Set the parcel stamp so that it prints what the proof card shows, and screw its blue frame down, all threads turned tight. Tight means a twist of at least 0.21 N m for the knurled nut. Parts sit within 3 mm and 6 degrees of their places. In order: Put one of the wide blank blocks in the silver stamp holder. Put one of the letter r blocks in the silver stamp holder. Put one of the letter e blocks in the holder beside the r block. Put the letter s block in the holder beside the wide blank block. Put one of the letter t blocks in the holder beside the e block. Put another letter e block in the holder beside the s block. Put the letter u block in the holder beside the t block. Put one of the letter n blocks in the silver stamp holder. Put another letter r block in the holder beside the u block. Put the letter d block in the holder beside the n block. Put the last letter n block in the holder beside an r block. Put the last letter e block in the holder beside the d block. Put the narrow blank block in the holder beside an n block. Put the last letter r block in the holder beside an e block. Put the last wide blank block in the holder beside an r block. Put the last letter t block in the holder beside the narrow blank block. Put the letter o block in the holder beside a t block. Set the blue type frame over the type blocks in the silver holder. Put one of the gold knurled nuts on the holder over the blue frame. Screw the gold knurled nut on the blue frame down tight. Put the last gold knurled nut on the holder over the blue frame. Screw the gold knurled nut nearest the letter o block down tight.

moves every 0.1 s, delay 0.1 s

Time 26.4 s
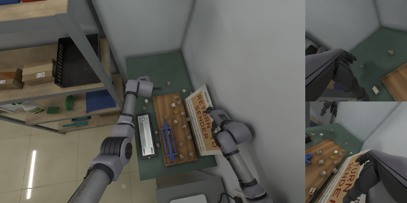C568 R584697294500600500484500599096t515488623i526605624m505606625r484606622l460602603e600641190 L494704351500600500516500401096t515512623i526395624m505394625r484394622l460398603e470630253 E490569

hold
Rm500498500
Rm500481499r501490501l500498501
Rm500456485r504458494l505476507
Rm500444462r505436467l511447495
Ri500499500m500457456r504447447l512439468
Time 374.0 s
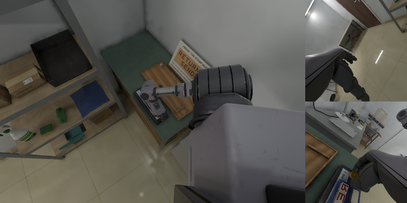C566 R514722328502600497544496410022t513527624i522564625m505564625r489540564l473538558e565636331 L465704169497594466596512526096t515512623i526395624m505394625r484394622l460398603e567641165 E417566

R503502498499557500500t505513497i499493498r500500497l500500498
R502502498499558500500t505514497l500500498
R502502498499558500500r500500497l500500498
R503502498499556500500
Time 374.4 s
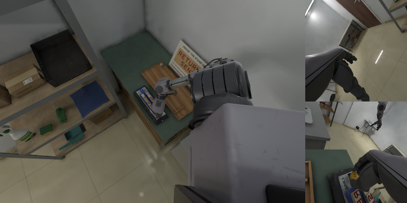C566 R514722328499600497464497407021t514527624i522564625m505563625r489540561l473538555e578620341 L465704169497594467596512526096t515512623i526395624m505394625r484394622l460398603e567641165 E417566

R503502498500552501500r500501497l500501498
R502502497500544501500
R502502497500537501500
R501502498500534501500t504513497i499492498r500501499l500501498
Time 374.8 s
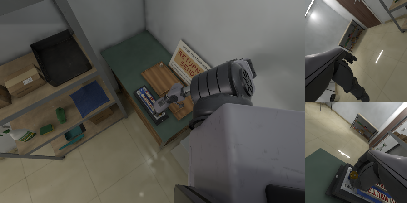C566 R514722328497600498411496455021t514528624i522564625m505564625r488541558l473539553e591616333 L465704169497594466596512526096t515512623i526395624m505394625r484394622l460398603e567641165 E417566

R501502497500531501500
R501501497500527500500
R501502497500518500500r500501499l500501499
hold
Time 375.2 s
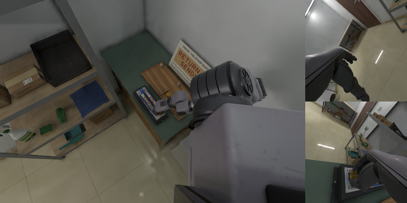C566 R514722328496600500400496498021t515528624i522565625m505564625r488542557l472540551e598622315 L465704169497594466596512526096t515512623i526395624m505394625r484394622l460398603e567641165 E417566

hold
hold
R501501497t502507499i500495499m500496499
R501501497500499500500t500501500i500499500m500499500
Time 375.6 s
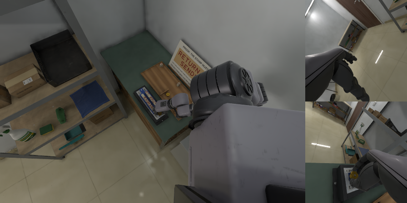C566 R514722328496600500400496504021t515528624i522565625m505564625r488542556l472540551e599622312 L465704169497594466596512526096t515512623i526395624m505394625r484394622l460398603e567641165 E417566

R501500498500491500500t500499500i500501500m500501500
R501499498500482500500
R501498499500475500500t500499500i500501500m500500499
R501497500499470500500t500499500i500501500m500500499
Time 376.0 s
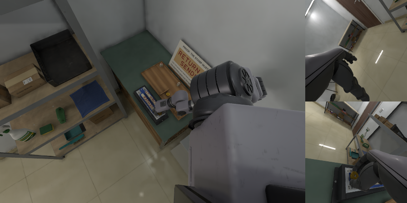C566 R514722328496600500401496485025t515527624i522566626m505566626r488542556l472540551e598621318 L465704169497594466596512526096t515512623i526395624m505394625r484394622l460398603e567641165 E417566

R501498500499466499500t500497500i500504500m500503500
R501501500500462499500i500503500m500503500
R500502500499462500500t500504500i500495500m500499500r500498510l501497509
R499502500499469500500t500506500m500499500
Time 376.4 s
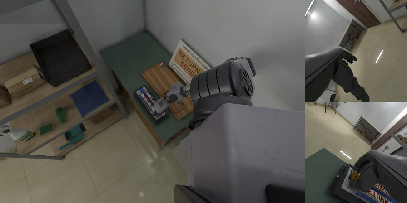C566 R514722328497600499421497438030t515524624i522569626m505569626r488542556l472540551e589615337 L465704169497594466596512526096t515512623i526395624m505394625r484394622l460398603e567641165 E417566

R499502500499479500500m500499500
R500502500499490500500t500501500i499494500m500501500r500500503
R499502500499501500500t500506498i500497499m500497499
R499502500500513499500t501511497i500495498m500495498r500500498l500500498
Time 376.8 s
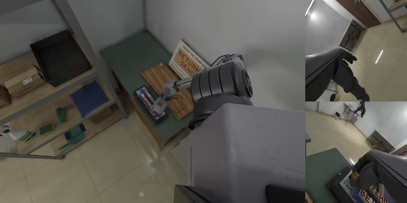C566 R514722327497600496439495421023t515527625i522562626m505568625r489540566l473537560e583616341 L465704169497594466596512526096t515512623i526395624m505394625r484394622l460398603e567641165 E417566

R499501500500524499500t501517495i500493497m500492497r500500497
R500501500500534500500m500494498l500500497
R500501500501538500500t502514496r500500497l500500497
R500501500501536500500r500500497
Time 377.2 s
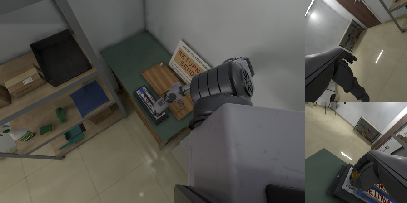C566 R514723328497600497414496449020t514530624i522562625m505566625r489540563l473537557e588616337 L465704169497594466596512526096t515512623i526395624m505394625r484394622l460398603e567641165 E417566

R499500500501533501500m500493498l500500498
R500500500501529501500r500500497l500500498
R500501500501525501500
R500501501501517500500m500491497r500501497l500501498
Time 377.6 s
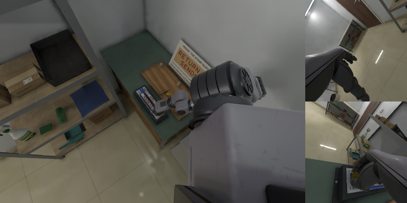C566 R514723327496600499400496498020t514530624i522561625m505569626r489540559l473537554e598622315 L465704168497594466596513526096t515512623i526395624m505394625r484394622l460398603e567641165 E417566

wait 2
Rm500491496r500501498l500501498
hold
R501501502
R501501501
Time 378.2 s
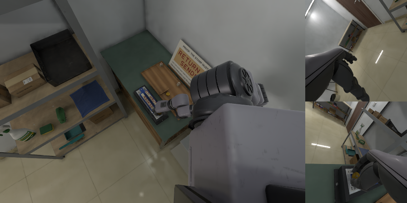C566 R514723327495600500400495504020t514530624i522560625m505569626r488542556l473539551e599623312 L465704168497594466596512526096t515512623i526395624m505394625r484394622l460398603e567641165 E417566

R501500500r500501500l500501500
R501500499m500491497
R501499499t502510498i500497499m500492498r500500501l500501501
R501496500t502502499i500504500m500496498r500499505l500499504
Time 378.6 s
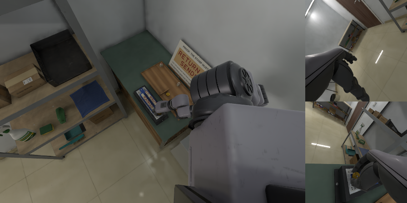C566 R514723326496600500400496504020t513530624i522560625m505569626r488543556l472540551e599623311 L465704169497594466596512526096t515512623i526395624m505394625r484394622l460398603e567641165 E417566

R501494501t502495500i501509500m500500499r500498508l500500506
R500493501t500491501i501510501m500502500r500500507l501498507
R500494502i501508501m500503500r500499505
R500496503m500502500r500499503
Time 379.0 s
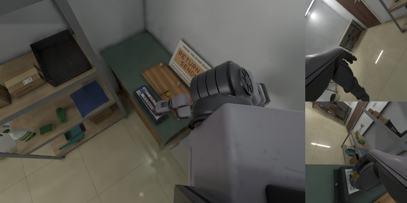C566 R514720326496600501400496504029t515526624i522568625m505570625r489542563l473539558e600621312 L465704169497594466596512526096t515512623i526395624m505394625r484394622l460398603e567641165 E417566

R500498504t500499500i500501500
hold
hold
hold
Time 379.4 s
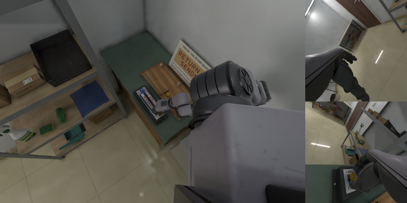C566 R514719328496600501400496504032t515524624i523570625m505571625r489540566l473538559e600620313 L465704169497594466596512526096t515512623i526395624m505394625r484394622l460398603e567641165 E417566

hold
R500505500500491501500t500499500
R500510500500481501500
R500507501500474500500
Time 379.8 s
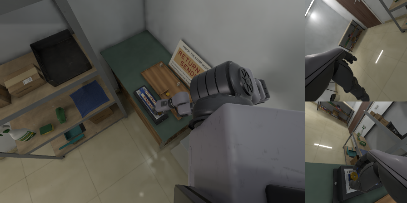C566 R514721327495600500400495495033t515523624i523570625m505571625r489540566l473538559e600620315 L465704169497594466596512526096t515512623i526395624m505394625r484394622l460398603e567641165 E417566

R501501500500470500500
R501497500499467500500
R501499500499462499500
R500501501499456499500
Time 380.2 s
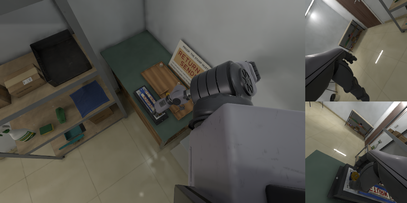C566 R514722327495600498413495452033t515523624i523570625m505571625r489540566l473538559e593616332 L466704169497594466596512526096t515512623i526395624m505394625r484394622l460398603e567641165 E417566

R499501500499460500500
R500501501499469500500t500501500i500499500m500499500
R501502500499481499500t500504500i500495500m500496500
Rt500505500m500495500
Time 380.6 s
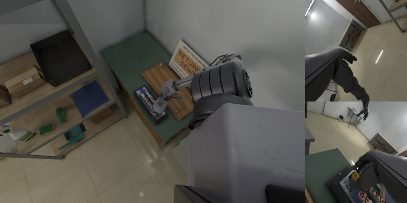C566 R514723327496600496449495414032t515523624i523570625m505570625r489540566l473538559e582617342 L465704169497594466596512526096t515512623i526395624m505394625r484394622l460398603e567641165 E417566

Ri500495500m500495500
Rt500499500i499495500m500495500
R500501500i500495500m500495500
Ri499495500m500501500
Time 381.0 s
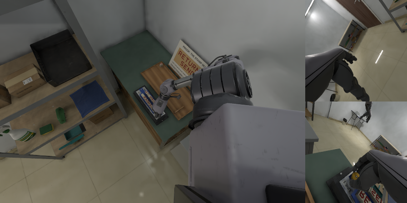C566 R514723327497600495451494413024t515525624i522563625m505565625r489540566l473538559e580618342 L465704169497594466596512526096t515512623i526395624m505394625r484394622l460398603e567641165 E417566

Ri499494500m500501500
R501500501500504500500i499494500
R500500500500508500500t501504499i500498499m500497499
R500500501501509500500t501514497i500494497m500493498r500500498l500500499
